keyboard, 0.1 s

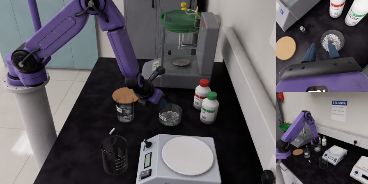R 75 599 826, 42 76 51, 77 0 -64, 40. Camera 686, 0 56 83, 100 1 0

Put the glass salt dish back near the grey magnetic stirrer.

> d2 f1 w3
